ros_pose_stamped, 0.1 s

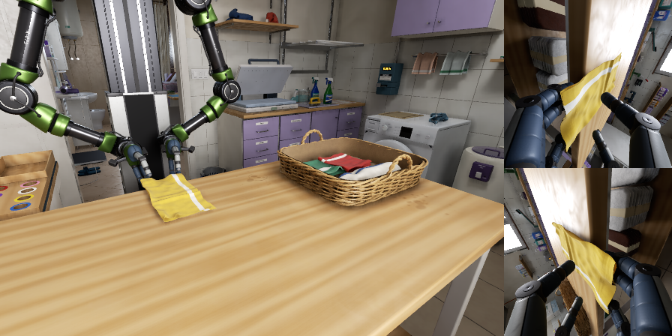R 302 -67 907, 83 19 -52, -53 0 -85, 37, tips 0 -28 146, 12 27 146, -12 26 146. L 302 35 907, 84 -16 -53, 53 0 85, 37, tips 0 28 146, 12 -27 147, -12 -27 146. Base. Camera 1187 -195 1263, -79 49 -36, 53 85 0
right_pose: {position: {x: 0.3024, y: -0.0670, z: 0.9067}, orientation: {x: -0.650, y: 0.581, z: -0.281, w: 0.401}}
right_gripper: {position: 0.0370}
right_thumb: {thumb_x: 0.0000, thumb_y: -0.0276, thumb_z: 0.1457}
right_index: {index_x: 0.0115, index_y: 0.0267, index_z: 0.1463}
right_middle: {middle_x: -0.0115, middle_y: 0.0262, middle_z: 0.1463}
left_pose: {position: {x: 0.3024, y: 0.0347, z: 0.9075}, orientation: {x: 0.644, y: 0.590, z: 0.292, w: 0.389}}
left_gripper: {position: 0.0373}
left_thumb: {thumb_x: 0.0000, thumb_y: 0.0277, thumb_z: 0.1457}
left_index: {index_x: 0.0115, index_y: -0.0269, index_z: 0.1467}
left_middle: {middle_x: -0.0115, middle_y: -0.0266, middle_z: 0.1464}
base: {forward: 0.0000, left: 0.0000, turn_left: 0.000}

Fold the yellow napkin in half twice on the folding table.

right_pose: {position: {x: 0.3000, y: -0.0673, z: 0.9033}, orientation: {x: -0.652, y: 0.584, z: -0.277, w: 0.397}}
right_gripper: {position: 0.0291}
right_thumb: {thumb_x: 0.0000, thumb_y: -0.0226, thumb_z: 0.1457}
right_index: {index_x: 0.0115, index_y: 0.0227, index_z: 0.1463}
right_middle: {middle_x: -0.0115, middle_y: 0.0222, middle_z: 0.1463}
left_pose: {position: {x: 0.3001, y: 0.0344, z: 0.9042}, orientation: {x: 0.644, y: 0.590, z: 0.292, w: 0.389}}
left_gripper: {position: 0.0278}
left_thumb: {thumb_x: 0.0000, thumb_y: 0.0217, thumb_z: 0.1457}
left_index: {index_x: 0.0115, index_y: -0.0219, index_z: 0.1467}
left_middle: {middle_x: -0.0115, middle_y: -0.0228, middle_z: 0.1464}
base: {forward: -0.0001, left: 0.0000, turn_left: 0.000}
